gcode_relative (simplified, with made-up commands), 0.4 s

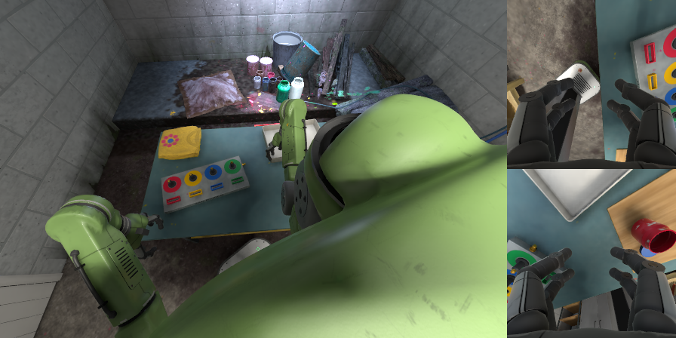R 357 -395 137, -7 14 -99, -88 -47 0, 57, tips 19 -36 146, 18 36 147, -18 36 146, -18 -36 146. L 345 178 214, 0 0 -100, 77 -64 0, 60, tips 18 42 147, 18 -34 146, -18 -34 146, -18 34 146. Base. Head -37 60. Camera 84 -41 801, 39 -30 -87, -60 -80 0

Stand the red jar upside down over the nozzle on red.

T1 G91 G1 X-72.5 Y-48.5 Z-3.8 A1.8 B0.6 C-0.1 S56.2
T2 G91 G1 X0.2 Y0.0 Z-0.4 A0.1 B0.0 C15.4 S60.8
T2 M100 (thumb) 0.0 -1.4 0.3
T2 M100 (index) 0.0 -5.1 1.0
T2 M100 (middle) 0.0 -5.1 1.0
T2 M100 (ring) 0.0 5.1 1.0
